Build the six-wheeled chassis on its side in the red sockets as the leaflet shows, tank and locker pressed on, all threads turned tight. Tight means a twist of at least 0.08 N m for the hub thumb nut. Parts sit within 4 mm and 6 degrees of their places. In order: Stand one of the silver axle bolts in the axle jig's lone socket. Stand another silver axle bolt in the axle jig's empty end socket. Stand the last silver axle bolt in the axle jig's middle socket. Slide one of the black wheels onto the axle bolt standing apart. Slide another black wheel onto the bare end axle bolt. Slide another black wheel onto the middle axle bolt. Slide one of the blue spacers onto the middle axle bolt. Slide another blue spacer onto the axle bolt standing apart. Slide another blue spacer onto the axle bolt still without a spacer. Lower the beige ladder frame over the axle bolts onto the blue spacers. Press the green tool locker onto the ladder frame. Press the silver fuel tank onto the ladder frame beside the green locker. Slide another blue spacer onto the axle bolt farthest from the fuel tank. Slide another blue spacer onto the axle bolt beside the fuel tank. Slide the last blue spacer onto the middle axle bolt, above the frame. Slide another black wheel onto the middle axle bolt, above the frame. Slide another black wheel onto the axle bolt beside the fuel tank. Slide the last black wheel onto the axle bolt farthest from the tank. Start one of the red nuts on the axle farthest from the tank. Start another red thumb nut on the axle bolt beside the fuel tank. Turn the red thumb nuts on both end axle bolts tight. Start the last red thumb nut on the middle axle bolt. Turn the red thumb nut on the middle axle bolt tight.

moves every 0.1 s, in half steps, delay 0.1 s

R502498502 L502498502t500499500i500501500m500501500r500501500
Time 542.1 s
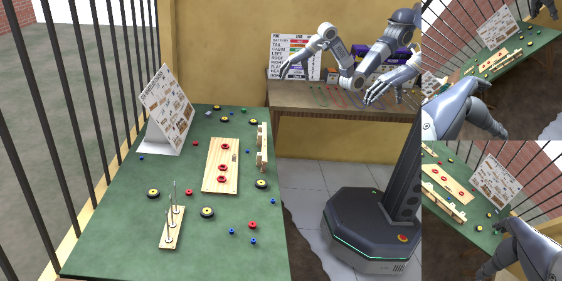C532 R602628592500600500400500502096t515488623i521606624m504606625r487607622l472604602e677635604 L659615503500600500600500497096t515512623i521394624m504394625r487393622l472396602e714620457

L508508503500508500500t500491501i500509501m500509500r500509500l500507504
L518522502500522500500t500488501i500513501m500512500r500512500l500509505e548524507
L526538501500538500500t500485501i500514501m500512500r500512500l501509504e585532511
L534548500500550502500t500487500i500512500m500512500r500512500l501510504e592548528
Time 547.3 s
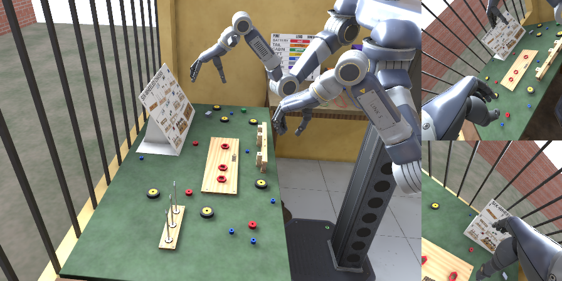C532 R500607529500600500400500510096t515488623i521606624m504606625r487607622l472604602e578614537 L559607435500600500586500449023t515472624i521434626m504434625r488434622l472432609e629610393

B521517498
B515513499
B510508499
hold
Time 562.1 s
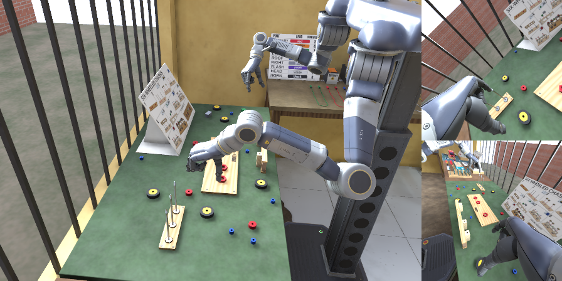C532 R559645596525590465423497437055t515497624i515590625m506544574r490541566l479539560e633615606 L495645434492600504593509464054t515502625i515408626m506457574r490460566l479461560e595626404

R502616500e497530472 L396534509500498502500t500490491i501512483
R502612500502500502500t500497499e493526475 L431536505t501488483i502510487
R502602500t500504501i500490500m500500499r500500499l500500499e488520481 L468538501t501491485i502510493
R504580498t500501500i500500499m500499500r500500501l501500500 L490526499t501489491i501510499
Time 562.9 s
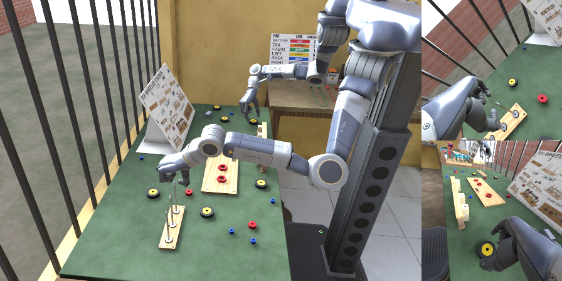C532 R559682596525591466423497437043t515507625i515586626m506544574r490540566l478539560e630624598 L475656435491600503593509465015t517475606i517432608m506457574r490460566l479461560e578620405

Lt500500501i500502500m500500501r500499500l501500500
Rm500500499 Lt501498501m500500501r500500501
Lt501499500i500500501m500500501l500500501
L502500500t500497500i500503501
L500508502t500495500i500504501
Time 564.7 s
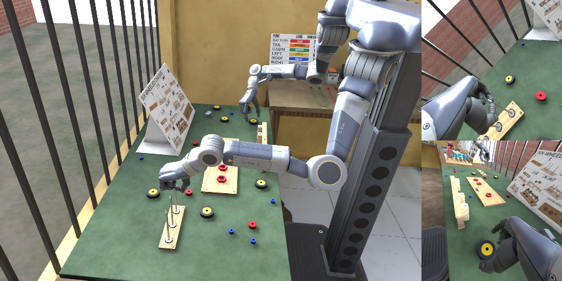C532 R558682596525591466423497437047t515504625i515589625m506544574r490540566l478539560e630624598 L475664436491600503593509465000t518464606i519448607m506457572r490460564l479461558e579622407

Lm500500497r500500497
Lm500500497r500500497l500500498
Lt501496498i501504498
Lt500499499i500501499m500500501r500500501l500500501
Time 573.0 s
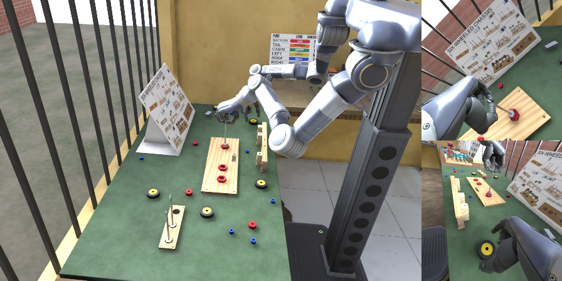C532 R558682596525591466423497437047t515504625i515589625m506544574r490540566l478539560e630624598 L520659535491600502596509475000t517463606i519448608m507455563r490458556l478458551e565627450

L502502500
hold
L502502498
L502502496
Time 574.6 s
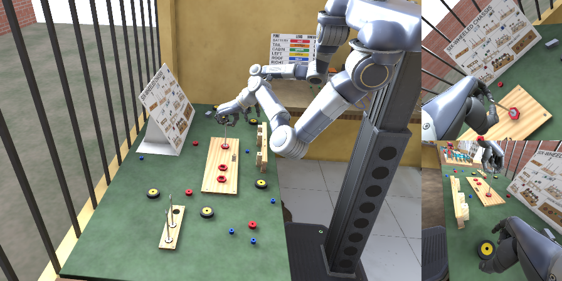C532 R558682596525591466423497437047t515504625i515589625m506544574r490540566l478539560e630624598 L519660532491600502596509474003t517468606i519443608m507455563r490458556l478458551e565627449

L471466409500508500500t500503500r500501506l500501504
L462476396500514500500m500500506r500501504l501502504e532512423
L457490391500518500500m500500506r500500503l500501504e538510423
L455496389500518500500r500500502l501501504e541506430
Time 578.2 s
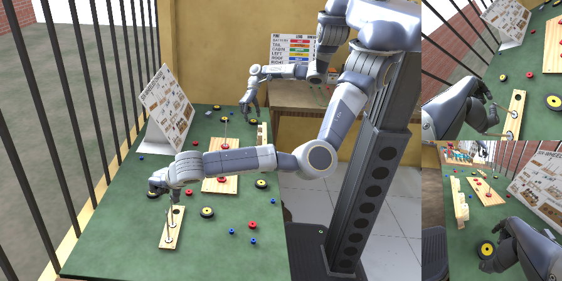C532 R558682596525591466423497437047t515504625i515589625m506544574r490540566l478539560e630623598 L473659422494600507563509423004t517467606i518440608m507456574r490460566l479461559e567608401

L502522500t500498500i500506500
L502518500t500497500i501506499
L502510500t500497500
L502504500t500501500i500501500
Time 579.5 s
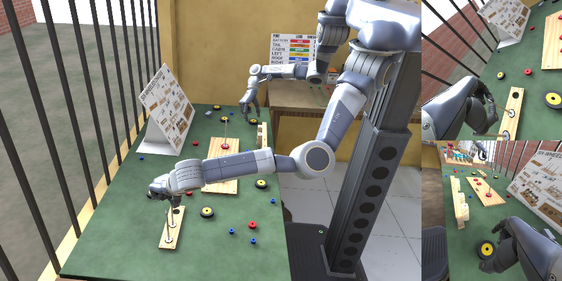C532 R558682596525591466423497437047t515504625i515589625m506544574r490540566l478539560e630623598 L473664422494600507563509423000t518464606i519449608m507456568r491460560l479461554e566610403

L504480500m500500497r499499498l500499498
L504464500
L508466505m500500497l500499499
L511474511m500499498r500499499l500499499
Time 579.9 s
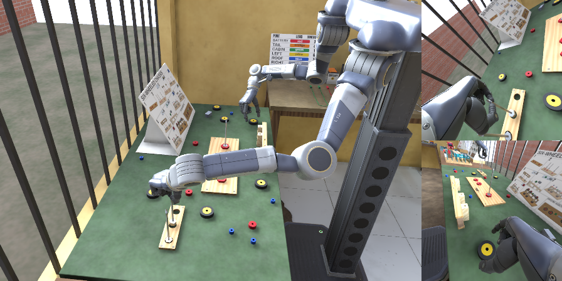C532 R558682596525591466423497437047t515504625i515589625m506544574r490540566l478539560e630623598 L474659422494600507563509423000t518464606i520449608m507456564r490460557l479460552e567610402

L520484524e515506491
L528490537e523514492
L539494550r500498499l500499500e530524497
L546494561
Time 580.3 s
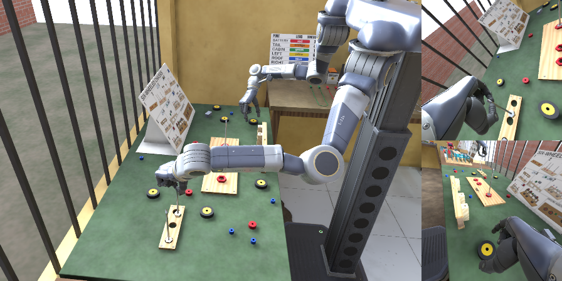C532 R558682596525591466423497437047t515504625i515589625m506544574r490540566l478539560e630624598 L478656429494600507563509423000t518464606i520449608m507455563r490459557l478459551e571611400

L555492572
L560492581
L562494583
L562494583500500498500e533526515
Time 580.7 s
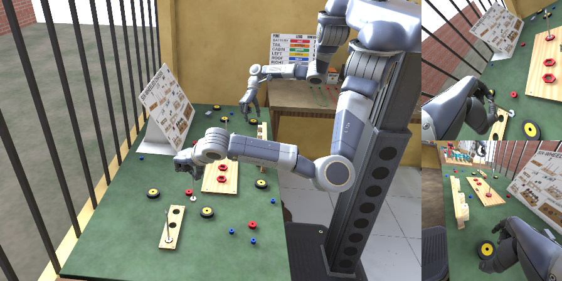C532 R558682596525591466423497437047t515504625i515589625m506544574r490540566l478539560e630624598 L490655446493600507563510423000t518464606i520449608m507455563r490457556l478458551e580619402

L562494583e529524515
L562496583e526526521
L558498576e524526525
L553498570e520522524
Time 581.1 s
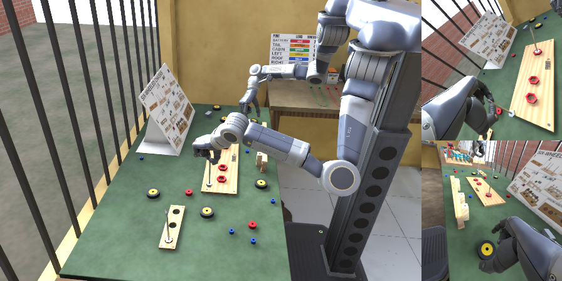C532 R558682596525591466423497437047t515504625i515589625m506544574r490540566l478539560e630624598 L504654464494600507563509423000t518464606i520449608m507455563r490457556l478458551e588626406

L544498557
L534498544
L523498531
L516502520
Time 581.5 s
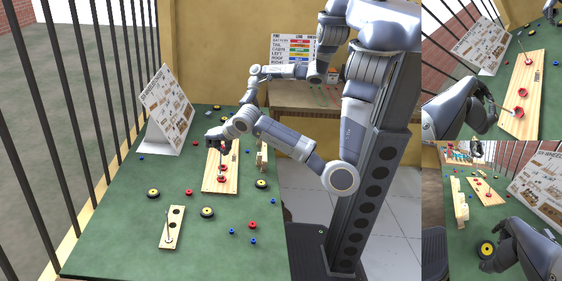C532 R558682596525591466423497437047t515504625i515589625m506544574r490540566l478539560e630624598 L513654476494600507563509423000t518464606i520449608m507455563r490457556l478458551e591630411

L511512509
L506522503
L502518498
L502508498
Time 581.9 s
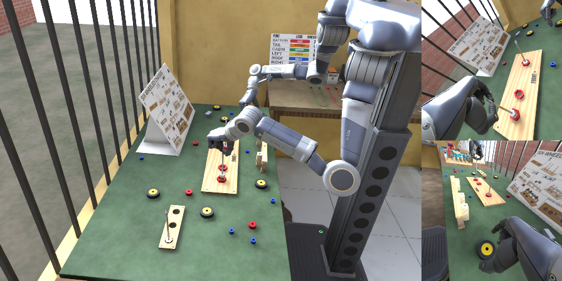C532 R558682596525591466423497437047t515504625i515589625m506544574r490540566l478539560e630624598 L514657478494600507563509423000t518464606i520449608m507455563r490457556l478458551e593632413

hold
hold
hold
L502502500
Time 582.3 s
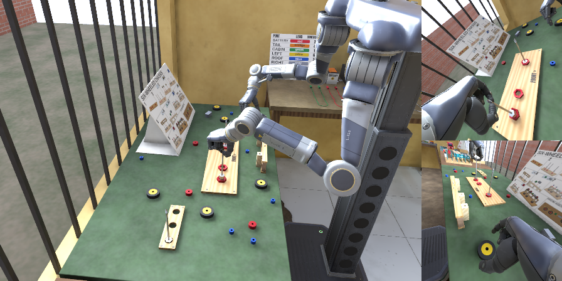C532 R558682596525591466423497437047t515504625i515589625m506544574r490540566l478539560e630624598 L514658478494600507563509423000t518464606i520449608m507455563r490457556l478458551e594632414

L502504500
hold
hold
L502500500
L502500500500502500500
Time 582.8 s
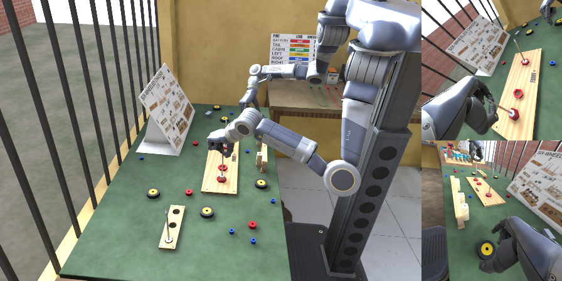C532 R558682596525591466423497437047t515504625i515589625m506544574r490540566l478539560e630624598 L514659479494600507563509423000t518464606i520449608m507455563r490457556l478458551e594632414

L502500500
hold
hold
hold
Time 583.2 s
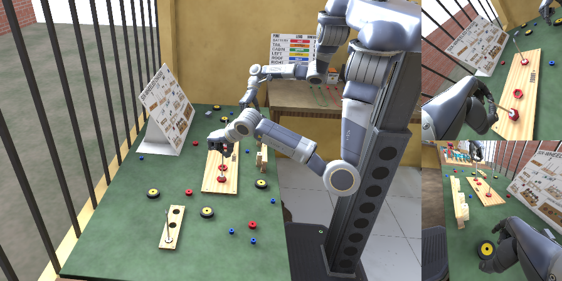C532 R558682596525591466423497437047t515504625i515589625m506544574r490540566l478539560e630624598 L514659479495600507562509422000t518464606i520449608m507455563r490457556l478458551e594632414

hold
hold
L500500498
hold
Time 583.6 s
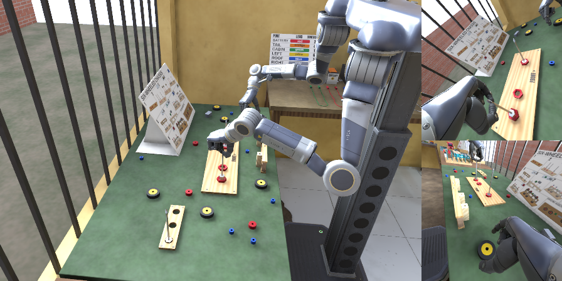C532 R558682596525591466423497437047t515504625i515589625m506544574r490540566l478539560e630624598 L514659479495600507562509422000t518464606i520449608m507455563r490457556l478458551e594632414

L500502498
L502502498500502500500
L502502498
L502504498
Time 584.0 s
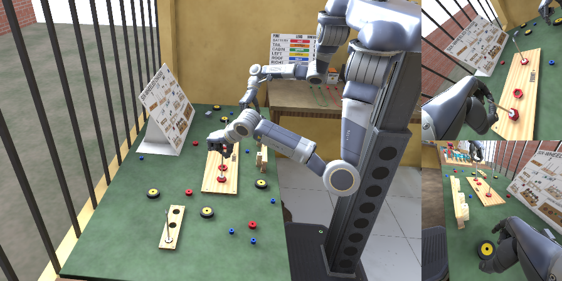C532 R558682596525591466423497437047t515504625i515589625m506544574r490540566l478539560e630624598 L514660479495600507562509422000t518464606i520449608m507455563r490457556l478458551e594632414

L502504498
hold
hold
hold
hold
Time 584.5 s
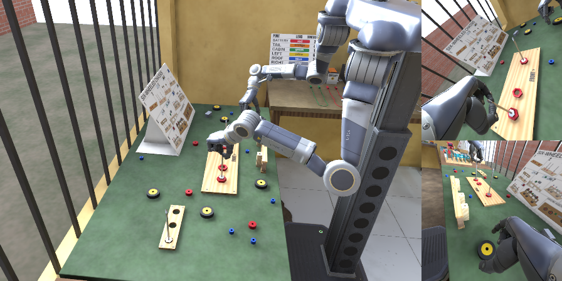C532 R558682596525591466423497437047t515504625i515589625m506544574r490540566l478539560e630624598 L514660479495600507562509422000t518464606i520449608m507455563r490457556l478458551e594632414

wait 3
L500504498t500497499i500502499
L500508498t499500500i500501500
L502506498t500502500i500499500
L502500496t500503500i500497500
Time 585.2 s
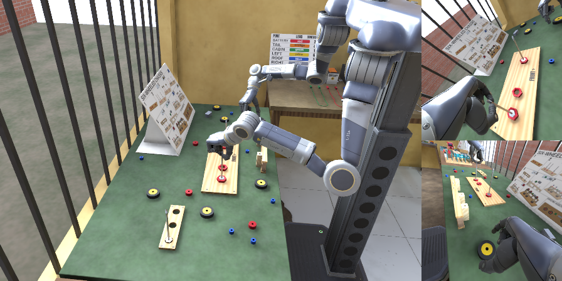C532 R558682596525591466423497437047t515504625i515589625m506544574r490540566l478539560e630624598 L514661479495600507562509422000t517465606i519448608m507455563r490457556l478458551e594632414

L495488485500498502500t501504501i500496500
L485480470502496502500t500507501i499489500m500501503r500501502l500501501
L468480440502494500500t500506500i499488500m500501507r500503503l500500503
L453486413500492500500t500502499i499491499m500502507r500502506l500501504e480474462
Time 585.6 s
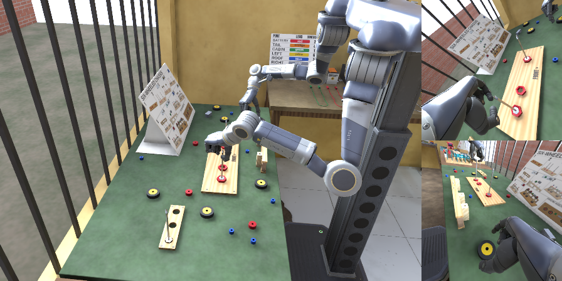C532 R558682596525591466423497437047t515504625i515589625m506544574r490540566l478539560e630624598 L511659474494600507563510423009t518471607i519440608m507456565r490458557l478459552e594632413

L444488398500490500500m499500506r500501504e476470459
L440488395500488500500t500499500i499499500m499500505r500500503l501503504e476470463
L442486398500488500500r500500502l501502503e473468467
L442486398500488500500m500500502r500500502l501501503e473468471
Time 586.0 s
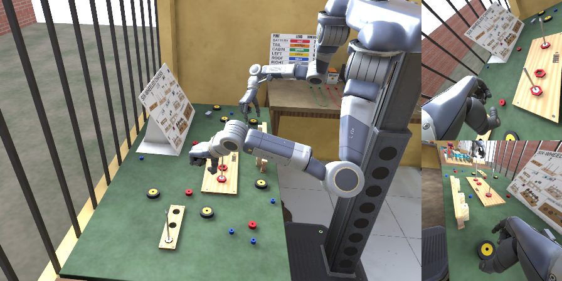C532 R558682596525591466423497437047t515504625i515589625m506544574r490540566l478539560e630624598 L498656451494600507569509429012t517472606i518434608m506457573r490460562l478461557e589626405

L442486398500488500500r500500502e468466475
L442486398500488502500r500500502l500500502e466464476
L442488398500488502500r500500502l500500501e462462480
L444488398500488502500e457460484
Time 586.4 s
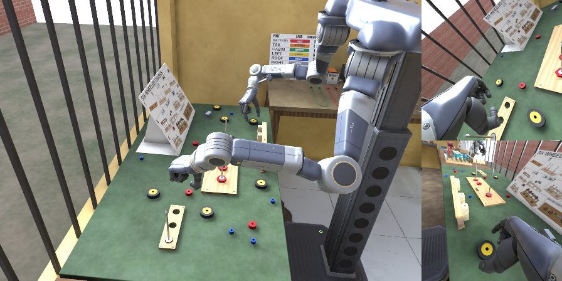C532 R558682596525591466423497437047t515504625i515589625m506544574r490540566l478539560e630624598 L484653428493600506576509435012t517472606i517433608m506457574r490460565l479461559e583618399

L446488402500490502500e455456487
L451492412500490500500
L470510443
L487524472498496502500
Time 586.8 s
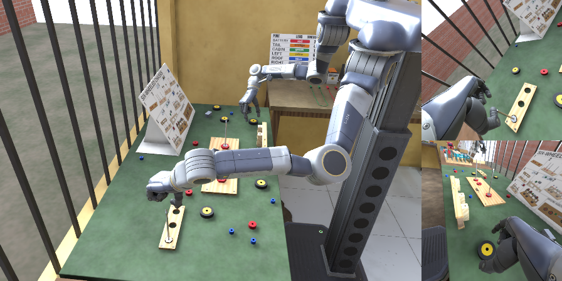C532 R558682596525591466423497437047t515504625i515589625m506544574r490540566l478539560e630623598 L473652408493600507580510441012t517472606i517433608m506457574r490460566l479461560e573608396

L497520492
L502510500
hold
hold
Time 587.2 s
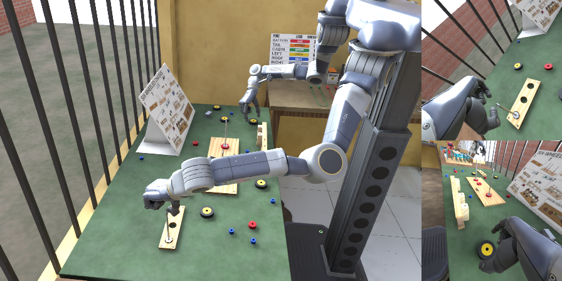C532 R558682596525591466423497437047t515504625i515589625m506544574r490540566l478539560e630624598 L472656406492600506581510442012t517472606i517433608m506457574r490460566l479461560e571608397

hold
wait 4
L506508503t500495500i500505500
L506518505
L504524502i501505500
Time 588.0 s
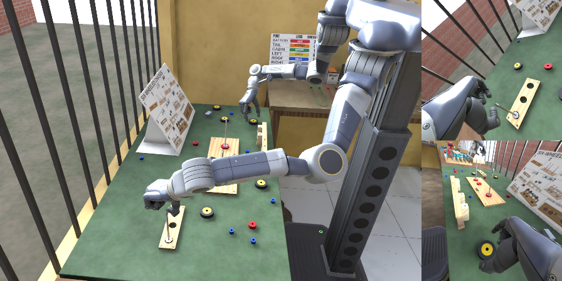C532 R558682596525591466423497437047t515504625i515589625m506544574r490540566l478539560e630623598 L472657407492600506581510442011t517471606i517434608m506457574r490460566l479461560e571609398

L502524502i501506500
L502524500t500499500
L502518500t500498500i500506500
L502510500t500497500i500506500
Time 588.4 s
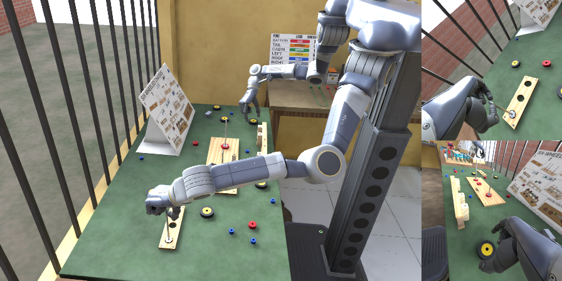C532 R558682596525591466423497437047t515504625i515589625m506544574r490540566l478539560e630623598 L472662407492600506581510442003t517467606i519442608m506457574r490460566l479461560e571610399

L502504500t500497500i501506499
Lt500497500
Lt500501499i500502499
Lt500498498i500503498m500500499r500500499l500500499
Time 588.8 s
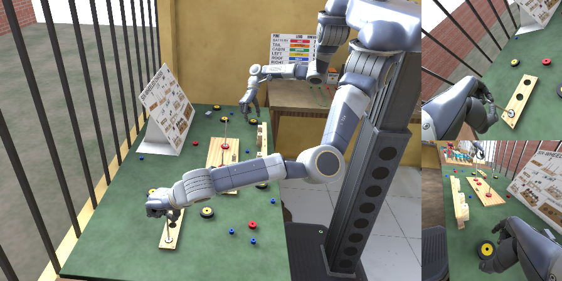C532 R558682596525591466423497437047t515504625i515589625m506544574r490540566l478539560e630623598 L472664407492600506581510442000t517465606i519447608m506457574r490460566l479461560e571611400

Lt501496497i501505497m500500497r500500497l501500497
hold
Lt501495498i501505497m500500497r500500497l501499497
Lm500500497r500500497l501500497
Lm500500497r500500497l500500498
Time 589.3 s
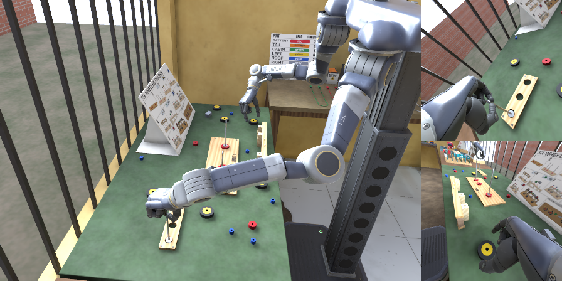C532 R558682596525591466423497437047t515504625i515589625m506544574r490540566l478539560e630624598 L472664407492600506581510442000t518464606i519448608m506457570r490460562l479461556e571611400

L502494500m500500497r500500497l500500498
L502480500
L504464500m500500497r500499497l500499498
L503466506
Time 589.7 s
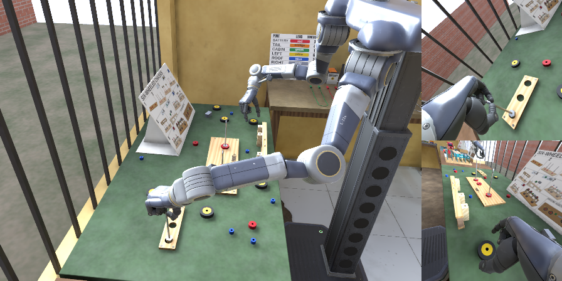C532 R558682596525591466423497437047t515504625i515589625m506544574r490540566l478539560e630624598 L472661407492600506581510442000t518464606i519448608m506456567r491460559l479461553e571611399

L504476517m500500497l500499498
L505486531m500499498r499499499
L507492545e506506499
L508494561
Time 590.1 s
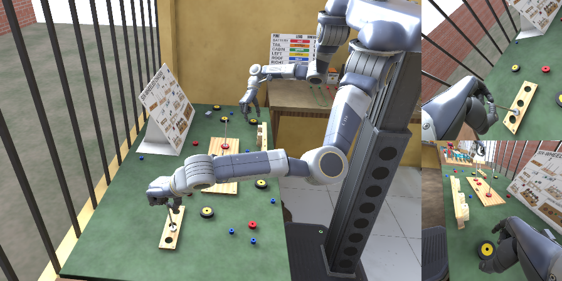C532 R558682596525591466423497437047t515504625i515589625m506544574r490540566l478539560e630623598 L473657412492600505581510442000t518464606i519448608m506456563r490459557l479459551e572611399

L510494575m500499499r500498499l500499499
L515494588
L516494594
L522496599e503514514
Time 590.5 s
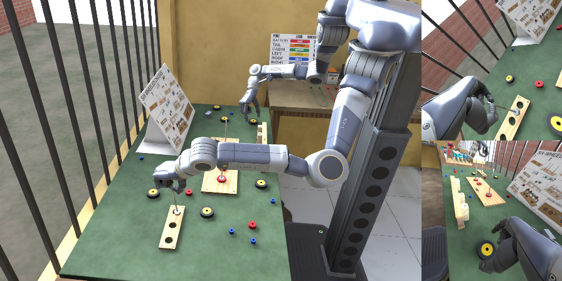C532 R558682596525591466423497437047t515504625i515589625m506544574r490540566l478539560e630624598 L475656430492600505581510442000t518464606i519448608m506455562r490457556l478458550e575614400

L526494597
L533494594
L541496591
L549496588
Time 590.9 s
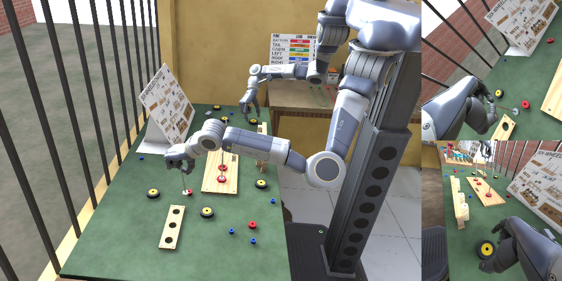C532 R558682596525591466423497437047t515504625i515589625m506544574r490540566l478539560e630623598 L481655451492600505581510442000t518464606i519448608m506455562r490457556l478458550e576618404

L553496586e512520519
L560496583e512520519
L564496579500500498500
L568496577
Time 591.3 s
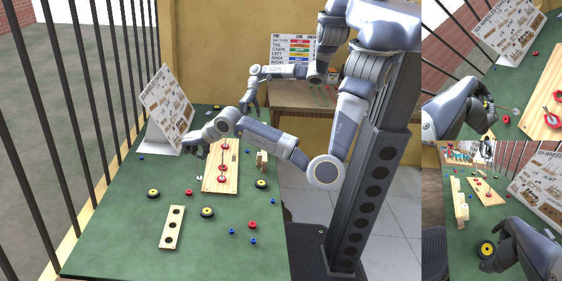C532 R558682596525591466423497437047t515504625i515589625m506544574r490540566l478539560e630624598 L493655471492600505581510442000t518464606i519448608m506455562r490457556l478458550e580624409

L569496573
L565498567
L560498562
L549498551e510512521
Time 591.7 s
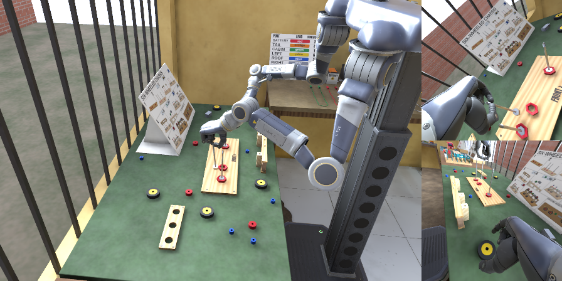C532 R558682596525591466423497437047t515504625i515589625m506544574r490540566l478539560e630624598 L508654487493600505581509442000t518464606i519448608m506455562r490457556l478458550e585630416

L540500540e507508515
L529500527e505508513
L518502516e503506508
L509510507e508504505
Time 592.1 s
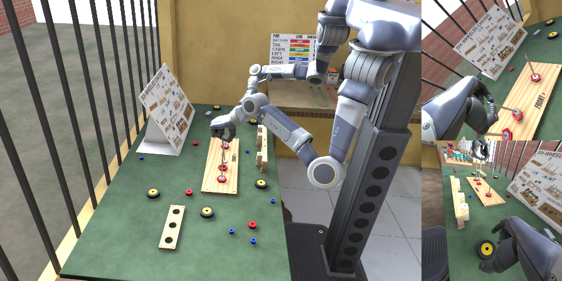C532 R558682596525591466423497437047t515504625i515589625m506544574r490540566l478539560e630624598 L515654495493600505581509442000t518464606i519448608m506455562r490457556l478458550e587633420

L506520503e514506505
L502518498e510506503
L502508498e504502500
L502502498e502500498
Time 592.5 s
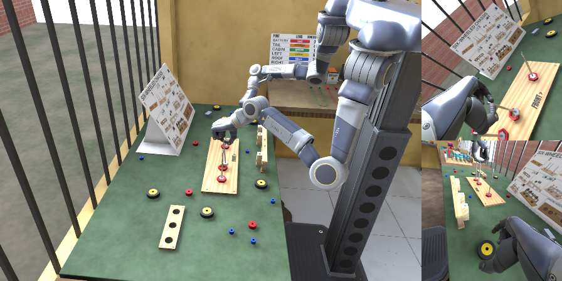C532 R558682596525591466423497437047t515504625i515589625m506544574r490540566l478539560e630624598 L516658496493600505581509442000t518464606i519448608m506455562r490457556l478458550e589634421

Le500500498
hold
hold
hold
